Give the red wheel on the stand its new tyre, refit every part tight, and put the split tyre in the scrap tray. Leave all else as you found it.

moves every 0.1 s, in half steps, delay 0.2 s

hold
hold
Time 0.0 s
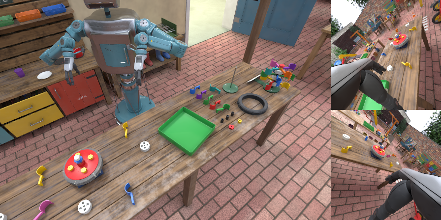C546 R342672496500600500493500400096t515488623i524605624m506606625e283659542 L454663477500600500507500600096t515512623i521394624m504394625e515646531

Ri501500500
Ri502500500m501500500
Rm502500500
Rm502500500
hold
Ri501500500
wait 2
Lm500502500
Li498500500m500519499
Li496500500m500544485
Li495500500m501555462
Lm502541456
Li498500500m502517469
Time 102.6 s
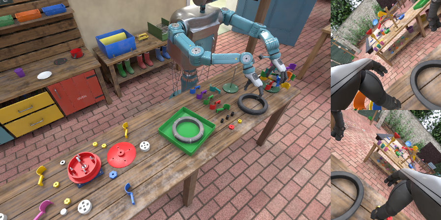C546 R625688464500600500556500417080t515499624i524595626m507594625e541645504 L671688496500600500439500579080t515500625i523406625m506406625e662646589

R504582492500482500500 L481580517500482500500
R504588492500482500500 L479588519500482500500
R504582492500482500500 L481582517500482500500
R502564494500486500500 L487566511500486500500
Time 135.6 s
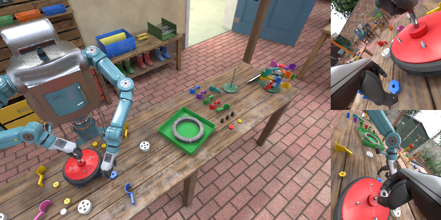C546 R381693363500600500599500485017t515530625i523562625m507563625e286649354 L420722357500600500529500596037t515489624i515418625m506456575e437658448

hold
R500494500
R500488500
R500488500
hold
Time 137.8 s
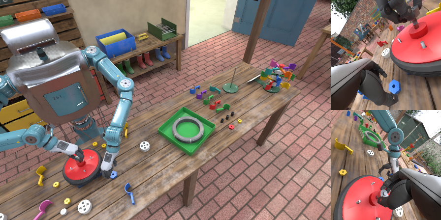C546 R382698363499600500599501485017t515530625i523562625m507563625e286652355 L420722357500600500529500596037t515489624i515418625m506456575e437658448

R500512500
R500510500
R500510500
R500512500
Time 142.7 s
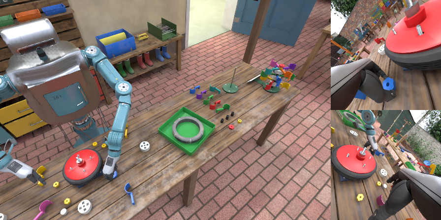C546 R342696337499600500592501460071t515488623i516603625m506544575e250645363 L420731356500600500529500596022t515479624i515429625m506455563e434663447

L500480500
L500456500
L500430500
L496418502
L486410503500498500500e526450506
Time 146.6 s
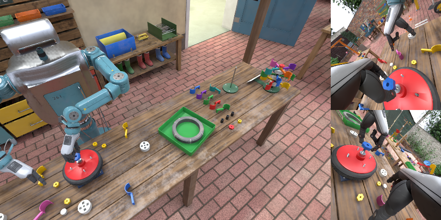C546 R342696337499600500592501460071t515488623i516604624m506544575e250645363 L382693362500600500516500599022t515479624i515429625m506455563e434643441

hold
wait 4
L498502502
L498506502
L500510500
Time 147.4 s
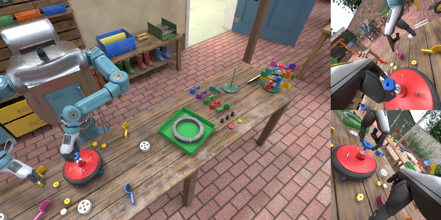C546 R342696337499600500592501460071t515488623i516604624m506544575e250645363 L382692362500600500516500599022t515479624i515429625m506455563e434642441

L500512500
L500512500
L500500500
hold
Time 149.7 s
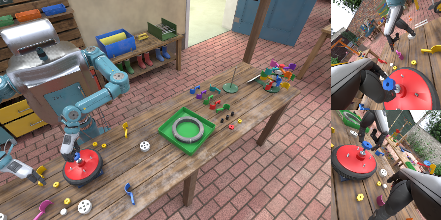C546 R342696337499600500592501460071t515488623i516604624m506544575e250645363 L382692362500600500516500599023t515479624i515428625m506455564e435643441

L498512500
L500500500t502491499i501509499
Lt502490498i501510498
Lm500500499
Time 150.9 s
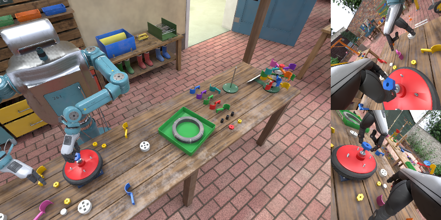C546 R342696337499600500592501460071t515488623i516604624m506544575e250645363 L382693362500600500516500599023t515479624i516428625m506455563e434643441

hold
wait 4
L500502500
L502504500
L502508500
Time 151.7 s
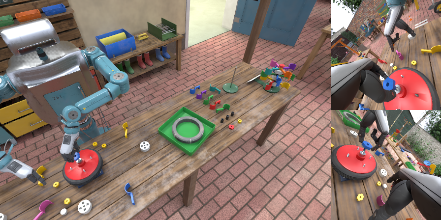C546 R342696337499600500592501460071t515488623i516604624m506544575e250645363 L381692362500600500516500599023t515479624i516428625m506455564e434643441

L500510500
L500512500
L500512500
L500510500
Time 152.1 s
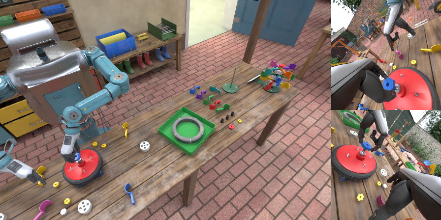C546 R342696337499600500592501460071t515488623i516604624m506544575e250645363 L381694362500600500516500599023t515479624i516428625m506455564e434644441

L500510500
L500510500
L500512500
L500512500
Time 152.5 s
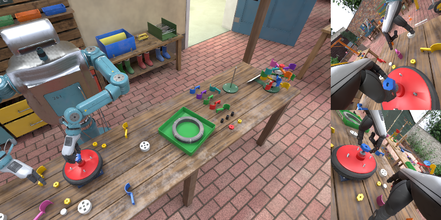C546 R342696337499600500592501460071t515488623i516604624m506544575e250645363 L381696362500600500516500599023t516479624i516428625m506455564e434645441

L500512500
L500512500
L500510500t500494499i500505499
L500506500t500498500i500502500
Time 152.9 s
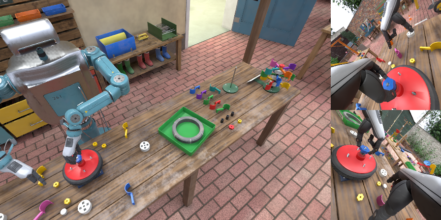C546 R342696337499600500592501460071t515488623i516604624m506544575e250645363 L381698362500600500516500599023t516479624i516428625m506455564e434647441

Lt500501500i500499500
L502502500t500501500i500498500
Lt500502500i500498500
Li500498500
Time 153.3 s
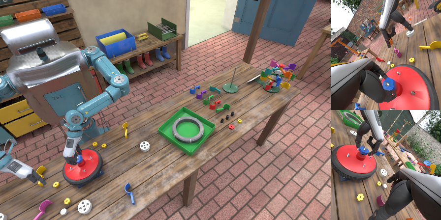C546 R342696337499600500592501460071t515488623i516604624m506544575e250645363 L381699362500600500516500599025t516481625i515427625m506455564e434647441

hold
Lm500501503
Li500499500m500501505
Rt500508502i500496501 Lm500500506
Rt500514502i500491501 L499500512m500500506
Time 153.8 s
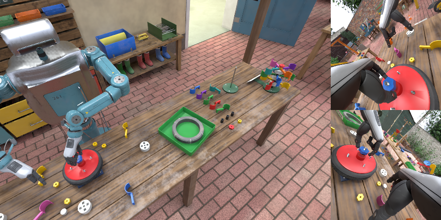C546 R342696337499600500592501460071t515488623i516604624m506544575e250645363 L382700362500600500516500599027t516482625i515425625m506455565e434647441

Rt500516501i500488500 L496500526m500501505
Rt500512500 L481500541m500501504
Rt500510499 L465502542t499500500
Rt500512500i500494499 L464502492i501511500e475496478
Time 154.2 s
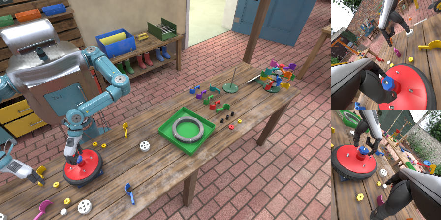C546 R342697337499600500592501460050t515503625i516591627m506544575e250645363 L381699365500600499516501599030t516482625i515418626m506456573e436648443

Rt500512500i500489500 L482502437i500513500
Rt500504500i500487500 L516500437i500505500
Rt500502500i500495500 L548500471i500499500
Rt500502500i500496500 L562498476
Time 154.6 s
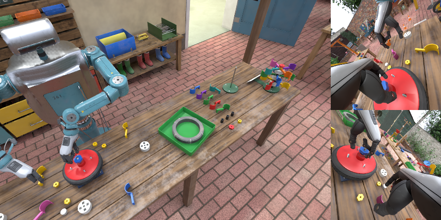C546 R342696337499600500592501460032t515516624i516582625m506544575e250644363 L376700361500600500516500599026t515482625i515426626m506457574e430647438

L562500466t493495499
Rt500501500i500497500 L544500509t493488499
Rt501511498i501488498m500500497 L518500563t497487499e551496545
Rt500503500i500497500m500500499 L484500563t500496500
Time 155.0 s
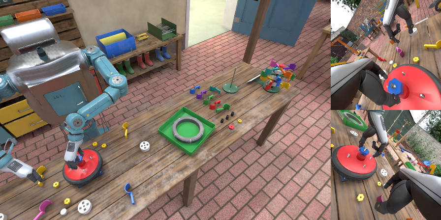C546 R342697337499600500592501460028t515517624i516576625m506544575e250644363 L387700356500600500516500599032t515487625i515424626m506457574e434647441

Rt499499500i499503500 L452500529t501501500
Rt499495501i499506501m500500502 L438502524
Rm500500501 L438502534t501502500i502506500
L458502491i503513499
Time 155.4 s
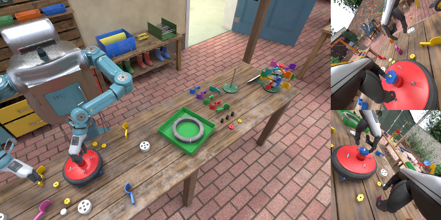C546 R342697337499600500592501460023t515520624i515573625m506544573e250645363 L383700366500600499515501599030t514481624i513416626m506457574e436647444

L482502437i502514499
L516500437i500505499
L546500471i499499500
L562498476i499497501e515492509
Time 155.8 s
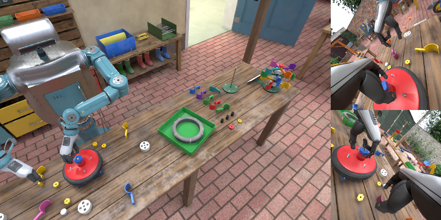C546 R342697337499600500592501460026t515518625i515575625m506544574e250645363 L376700361500600500516500599025t515482624i516427625m506457574e430648438

L562500468t493495500e508490504
L546500509t492488499
L518500563t496487499
L484500563t500496500
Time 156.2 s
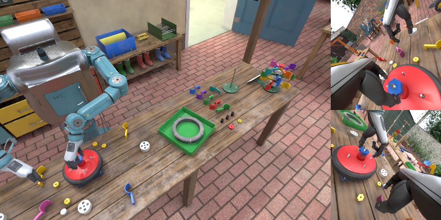C546 R342696337499600500592501460026t515518625i515575625m506544574e250644363 L387700356500600500516500599032t515488625i515424626m506457574e434647441

L452500529t502500501
L438502524t502502501
L438502534t501502500
L458502491i503513500
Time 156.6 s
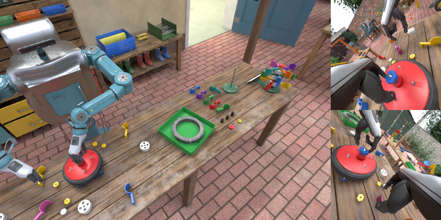C546 R342697337499600500592501460026t515518625i515575625m506544574e250645363 L383700366500600499515501599030t514481625i513416626m506457574e436648444

L482502437i502514499e453492457
L516502437i501506499
L546500471i499500500
L562498476i499497500
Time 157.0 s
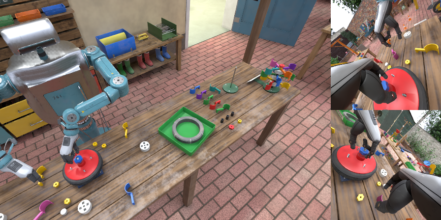C546 R342697337499600500592501460026t515518625i515575625m506544574e250645363 L376700361500600500516500599026t515482624i516427625m506457574e430647438

L562500468t493495499
L544500509t492488499
L518500563t496487499
L484498563t500496500
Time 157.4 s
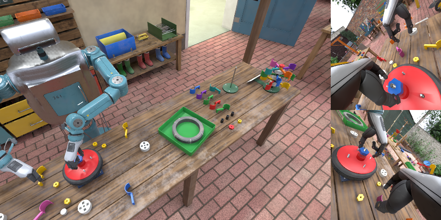C546 R342696337499600500592501460026t515518625i515575625m506544574e250645363 L387700356500600500516500599032t515487624i515425625m506457574e434647441

L452500529t502500500e494498494
L438502524t502502500e485498485
L438502534i502506500e489502489
L458502493i503513500e472502474
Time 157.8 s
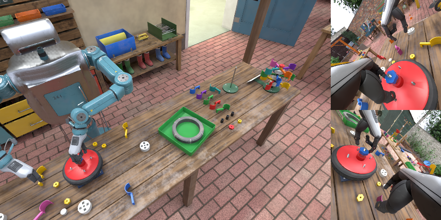C546 R342697337499600500592501460026t515518625i515575625m506544574e250645363 L383700366500600499515501599029t514481624i513416625m506457574e436647443

L482502437i502514500e452498459
L516500437i501506500
L548500471i500499500
L562498476t499499500
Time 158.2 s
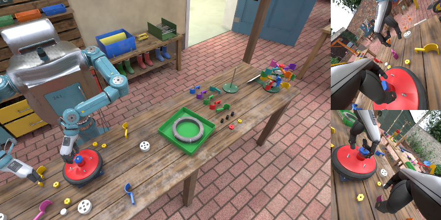C546 R342696337499600500592501460026t515518625i515575625m506544574e250645363 L376700361500600500516500599025t515482624i516427625m506457574e430647438

L562500466t493496500
L544500509t492489500
L518500563t496487500
L484500563t500495500
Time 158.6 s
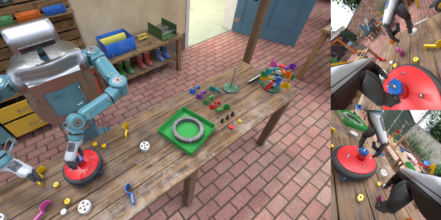C546 R342697336499600500592501460026t515518625i515575625m506544574e250645363 L387700358500600500516500599029t514485624i516425625m506457574e434647441

L452502529t502500500e492498494
L438504524t502502500i500501500
L438502534i502506500
L458502493i502513500
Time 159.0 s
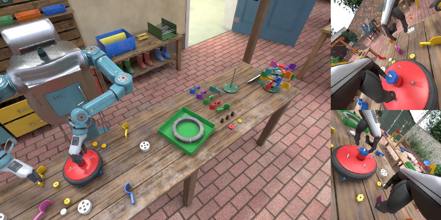C546 R342697337499600500592501460026t515518625i515575625m506544574e250644363 L383700366500600499515501599029t514481624i513416625m506457574e436648444

L482502437i501514500
L516502437i500505500
L546500471i500499500
L562498476
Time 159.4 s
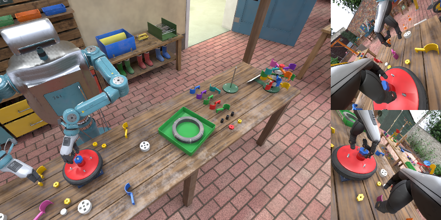C546 R342697337499600500592501460026t515518625i515575625m506544574e250645363 L376700361500600500516500599025t515482624i515427625m506457574e430648438

L562500466t493496499i500498500e508492502
L544500509t492489499e529492522
L520500563t496487499e551498545
L484500563t500496500e528502528
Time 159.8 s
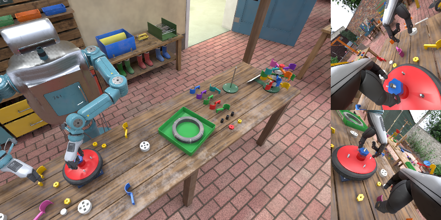C546 R342697337499600500592501460026t515518625i515575625m506544574e250645363 L387700356500600500516500599032t515488624i515425625m506457574e434647441

L452502529t502500500
L439502522
L434502534
L446500497i503512500
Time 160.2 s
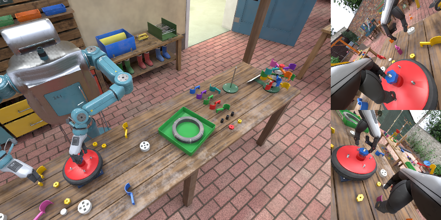C546 R342697337499600500592501460026t515518625i515575625m506544574e250645363 L384700366501600499515501599029t515481624i513418625m506457574e437648444

L473502446i504518500
L514500439i501507499
L544500467i499500500
L561498486i499497500
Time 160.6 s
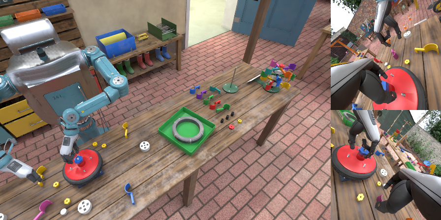C546 R342696337499600500592501460026t515518625i515575625m506544574e250645363 L376700362500600500516500599025t515482624i516427625m506457574e430648439

L567500490t493498500e527492522
L559502514t489498500e536492530
L544502541t482495501e542496537
L491502542t488495499e519502519
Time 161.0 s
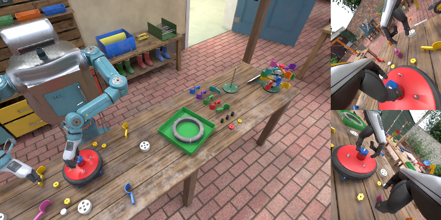C546 R341696337500600500592500460026t515518625i515575625m506544574e250645363 L384700360499600500516500599033t530488624i515425625m506457574e435647442

L453500523500498500500t496499500e491502491
L437500512500486500500t499500500
L433500512502474502500t502501500
L452500499502466500500i503509500
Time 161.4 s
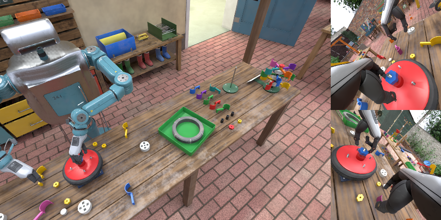C546 R342697337499600500592501460026t515518625i515575625m506544574e250645363 L384700365501600499512501599029t513482624i513419625m506457574e436648443

L485500481500462500500t501497500i502500500
L521500477500462500500t500496500i500494500
L539500484500464500500t500496500
L530500494500476500500t500497500
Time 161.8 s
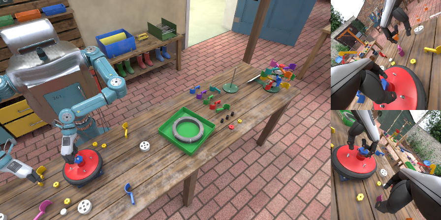C546 R342696337499600500592501460026t515518625i515575625m506544574e250645363 L377701364500600500488500599028t515481624i515420625m506457574e429649438

Lt500497500
Lt500498500i500504500
Lt501489498i501513499m500500498
Lt502479495i502523497m500500497
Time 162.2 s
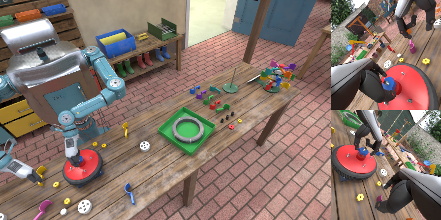C546 R342696337499600500592501460026t515518625i515575625m506544574e250645363 L382701363499600500474499597027t515479624i515416625m506457574e429650438

Lt502473492i502525495m500500497
Li502520495m500500497
Lt503470490i503524493m500500497
Lm500500497
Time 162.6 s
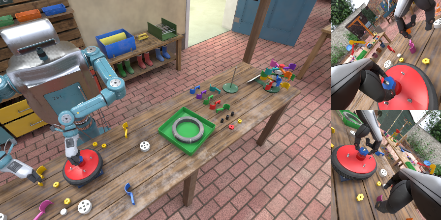C546 R342696337499600500592501460026t515518625i515575625m506544574e250645363 L381701363500600501474499597019t515476624i515427625m506456571e429650438

Lm500500497
L502500498498510500500m500500497
L502500496498524500500
L502500496500536500500m500500497
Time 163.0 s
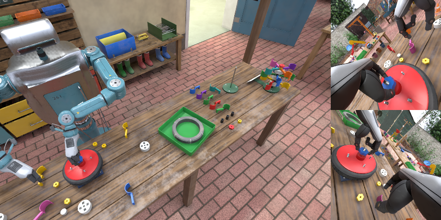C546 R342696337499600500592501460026t515518625i515575625m506544574e250645363 L382701363500600500477500597019t515476624i516427625m506456567e429650438

L500498496500540500500e517488511
L500498496500540500500
L498498498500540500500t497471490m500499499
L496498498498540502500
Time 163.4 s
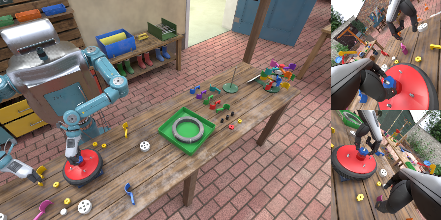C546 R342696337499600500592501460026t515518625i515575625m506544574e250645363 L382701363500600501502499600018t521475624i515427624m506456564e433648441

L496500498500542502500
L498500498500542500500t492472490m500499499
L498500498500542500500
L496498498500542502500
